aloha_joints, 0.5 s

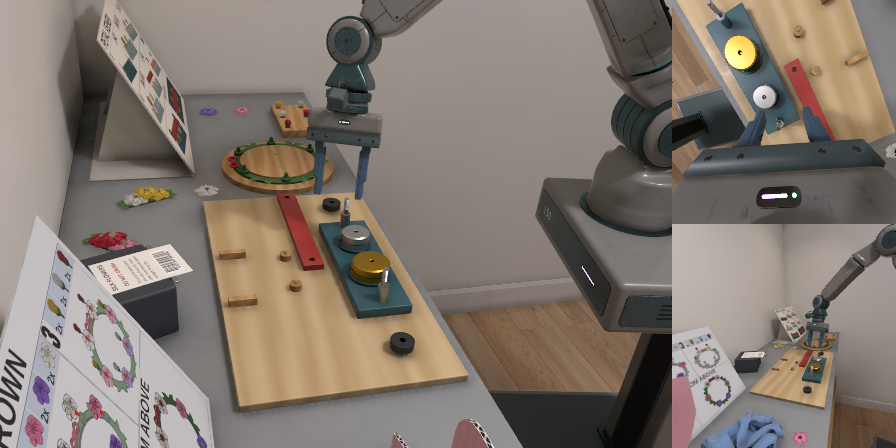R joints -4 29 -8 106 27 47 79, 563 41 110, 5 26 -96, 98 -18 0, 53. Torso joints 478. Camera 639 969 586, -7 -86 -50, -100 4 7
[-0.074, 0.506, -0.140, 1.845, 0.465, 0.813, 1.378, 0.48, 0.478]

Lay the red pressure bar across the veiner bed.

[0.007, 0.620, -0.027, 1.623, 0.202, 1.043, 0.775, 0.48, 0.478]
